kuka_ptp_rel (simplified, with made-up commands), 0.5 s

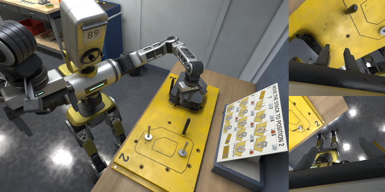R joints -12 147 50 81 146 -113 36, 332 -230 465, 0 0 -100, 0 -100 0, 110. L joints 132 71 -121 106 -75 94 7, 396 357 187, 1 -1 -100, -44 -90 1, 38. Torso joints 423. Base. Camera 675 -241 814, -50 50 -70, 68 73 4

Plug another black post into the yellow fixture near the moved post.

L: PTP_REL {A1 3.37, A2 10.38, A3 0.89, A4 5.90, A5 -3.53, A6 6.37, A7 19.05}
